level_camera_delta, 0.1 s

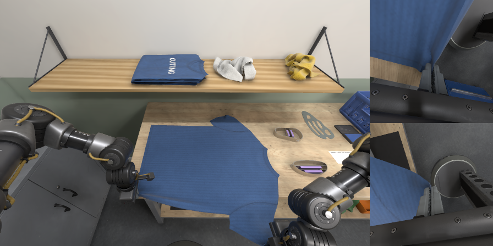R 306 678 59, -3 100 4, 4 5 -100, 3. L -211 680 227, 0 100 0, 4 0 -100, 4. Base. Head 0 46. Camera 864, 0 72 70, 100 0 0

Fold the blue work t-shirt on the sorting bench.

R501488508485500499497 L500496501498501500496 B500500500
